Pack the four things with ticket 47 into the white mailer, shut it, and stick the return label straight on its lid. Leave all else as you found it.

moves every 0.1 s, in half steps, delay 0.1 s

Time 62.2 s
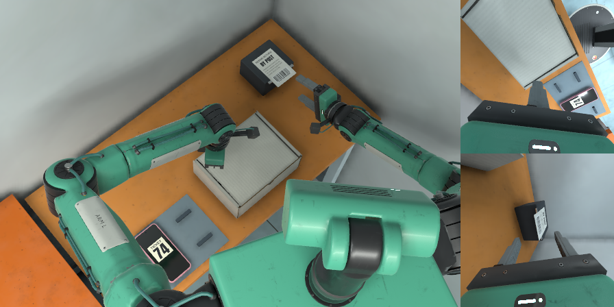C565 R562884480437531571480405523062e645822376 L502867414500600500494500400000e432785360

R463510531
R470506527
R479506518
R488502510
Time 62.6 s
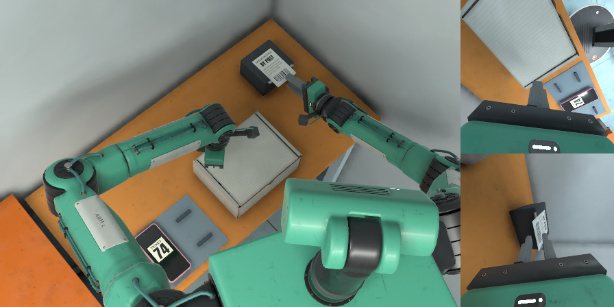C565 R555887488437531571480405523022e636822383 L502867414500600500494500400000e432785360

hold
hold
hold
hold
R499498498500498500478
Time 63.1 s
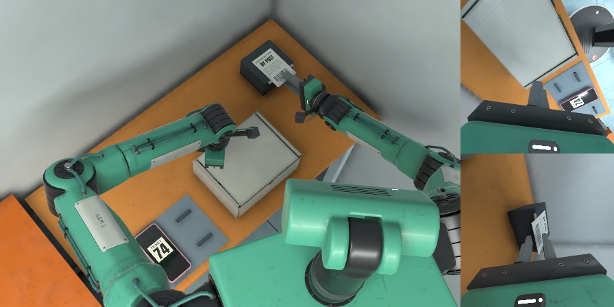C565 R553888489437531571480405523022e633821385 L502867414500600500494500400000e432785360

hold
hold
hold
R500496493
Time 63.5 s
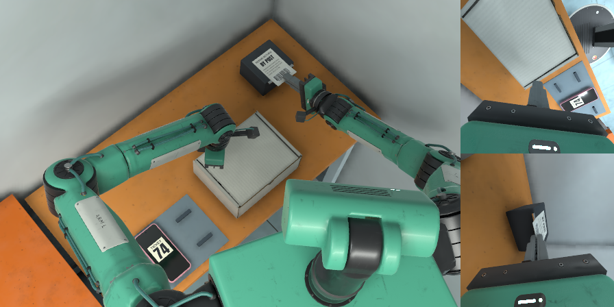C565 R553887490436530571480404522001e633821386 L502867414500600500494500400000e432785360

R504478491
R507450486
R509418485
R503416472
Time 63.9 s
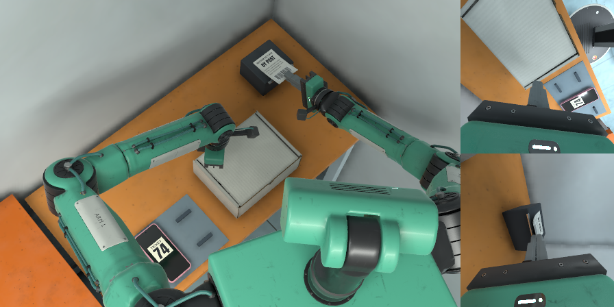C565 R554882489436531571480405523000e638820384 L502868415500600500494500400000e432785360

R494428457
R480450432
R470474408
R465492389e484560396
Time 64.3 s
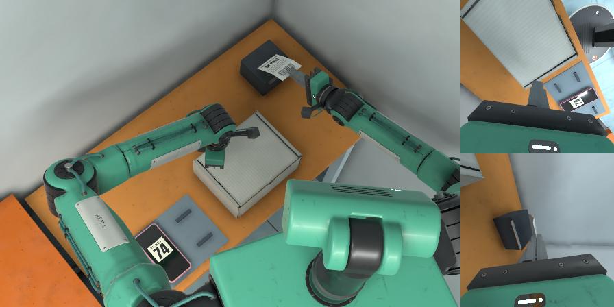C565 R553866480436531570479405523000e647822374 L502867414500600500494500400000e432785360

R463500383500498500500e476556392
R462502384e473548394
R462502384e471540395
R463502386
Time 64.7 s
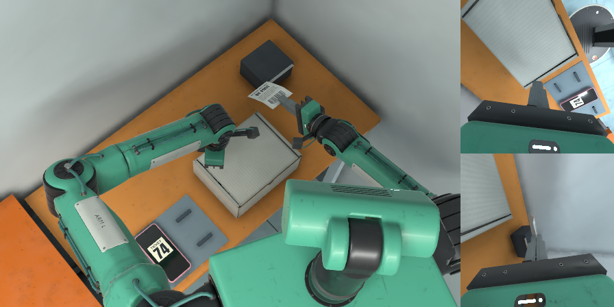C565 R546865456436531570479405523000e643834350 L502867414500600500494500400000e432785360

R463502386
R463502386
R463502386502498499500
R467512404
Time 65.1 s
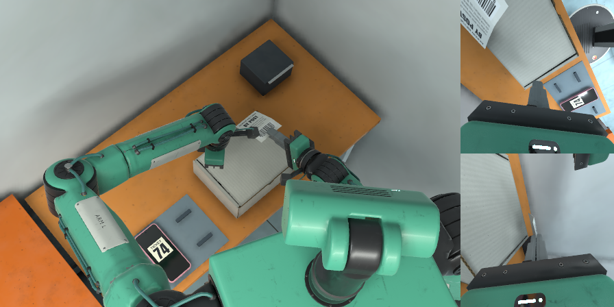C565 R538866431436531570479405523000e636840325 L502867414500600500494500400000e432785360

R479528433
R490542462
R498552482 L500500500
R505552492
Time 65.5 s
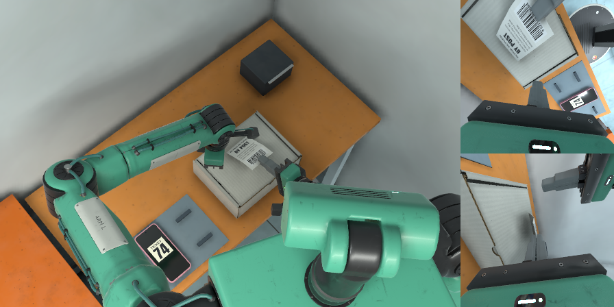C565 R533871416435531570478405522000e631840311 L502867414500600500494500400000e432785360

R507544493
R506528491
R503512493
R502502496
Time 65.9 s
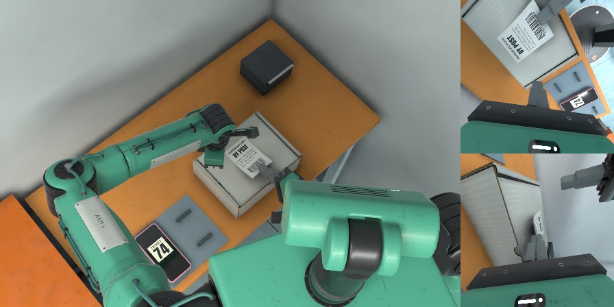C565 R534881415435531570479405522000e630840311 L502867414500600500494500400000e432785360

hold
hold
hold
hold
L515504512
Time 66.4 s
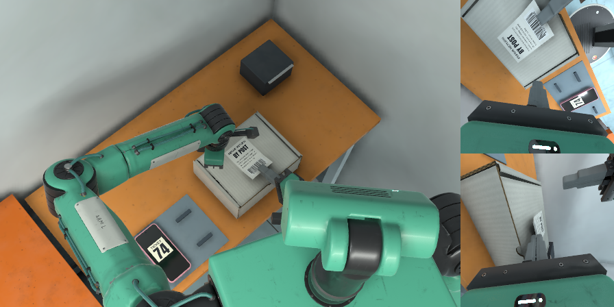C565 R534882415435531570478405522000e631840311 L502867414500600500494500400000e432785360

L533512529
L550522544
L559528555
L559532552
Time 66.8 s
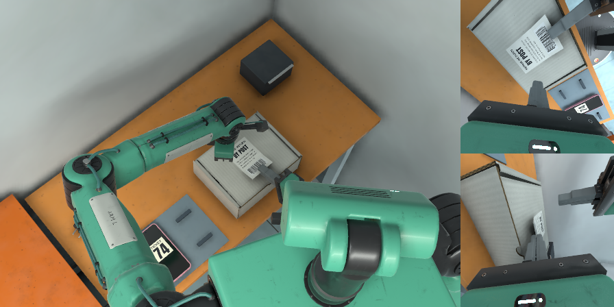C565 R534882415435531570478405522000e631840311 L510871422500600499494499400000e440787364

L552534545503500501500
L533536529
L515534512
L501522502502500499500
